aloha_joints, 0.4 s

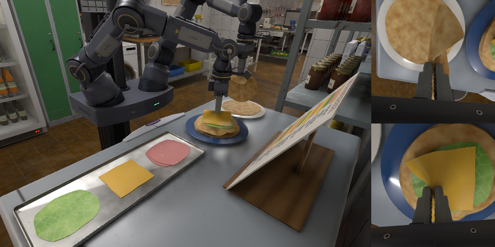R joints -21 60 20 65 -36 73 13, 532 63 69, 0 0 -100, 58 -81 0, 4. L joints -7 27 -3 80 -20 75 16, 513 239 176, 0 0 -100, 11 -99 0, 3. Torso joints 524. Base. Camera 920 -577 402, -57 67 -48, 75 66 4
[-0.122, 0.469, -0.053, 1.400, -0.341, 1.310, 0.277, 0.03, -0.368, 1.041, 0.344, 1.136, -0.623, 1.269, 0.230, 0.04, 0.524, 0.000, 0.000, 0.000]

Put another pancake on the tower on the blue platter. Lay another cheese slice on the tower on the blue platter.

[-0.121, 0.469, -0.053, 1.400, -0.341, 1.309, 0.278, 0.05, -0.328, 1.077, 0.361, 1.156, -0.663, 1.222, 0.237, 0.05, 0.524, 0.000, 0.000, 0.000]
